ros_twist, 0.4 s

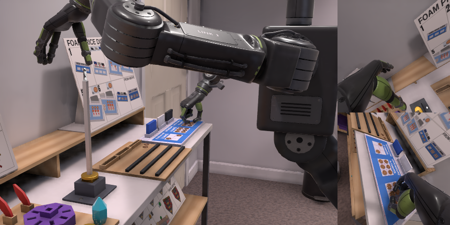R 407 -452 14, 0 -1 -100, 73 69 -1, 6, tips 17 31 107, 18 60 108, 7 44 64, -10 42 58, -22 42 52. L 563 189 325, 0 0 -100, -100 0 0, 96, tips 15 12 123, 21 -106 124, 4 -106 125, -13 -107 122, -28 -104 102. Base. Camera 45 958 395, 30 -93 -22, -95 -31 1

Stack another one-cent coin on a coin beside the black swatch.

right_twist: {linear: {x: 0.002, y: -0.002, z: -0.001}, angular: {x: 0.00, y: 0.00, z: 0.01}}
right_gripper: {position: 0.015}
right_thumb: {thumb_x: 0.000, thumb_y: -0.020, thumb_z: 0.002}
right_index: {index_x: -0.003, index_y: 0.027, index_z: 0.003}
right_middle: {middle_x: 0.000, middle_y: -0.001, middle_z: 0.005}
right_ring: {ring_x: 0.001, ring_y: -0.001, ring_z: 0.003}
right_little: {little_x: 0.000, little_y: 0.000, little_z: 0.000}
left_twist: {linear: {x: 0.000, y: 0.000, z: 0.000}, angular: {x: 0.00, y: 0.00, z: 0.00}}
left_gripper: {position: 0.096}
left_thumb: {thumb_x: 0.000, thumb_y: 0.000, thumb_z: 0.000}
left_index: {index_x: 0.000, index_y: 0.000, index_z: 0.000}
left_middle: {middle_x: 0.000, middle_y: 0.000, middle_z: 0.000}
left_ring: {ring_x: 0.000, ring_y: 0.000, ring_z: 0.000}
left_little: {little_x: 0.000, little_y: 0.000, little_z: 0.000}
cmd_vel: {linear: {x: 0.000, y: 0.000}, angular: {z: 0.000}}
